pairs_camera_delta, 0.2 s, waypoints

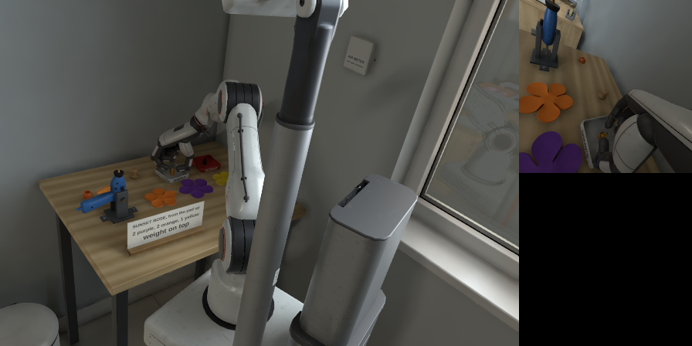R -316 -8 1581, -13 86 49, -99 -12 -5, 11, tips 24 43 154, 25 90 156, 9 62 104, -14 57 93, -30 56 84. Base. Camera 859, 16 -85 -50

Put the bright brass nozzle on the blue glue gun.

position x=-2 y=+12 z=+8 rotation rx=+0.2 ry=+0.7 rz=-1.1 grip=-5 thumb thumb_x=+0 thumb_y=+2 thumb_z=-1 index index_x=+0 index_y=-4 index_z=-1 middle middle_x=+0 middle_y=+0 middle_z=-2 ring ring_x=+0 ring_y=+1 ring_z=-1 little little_x=+1 little_y=+0 little_z=-2 | base forward=+0 left=+0 turn_left=+0.0
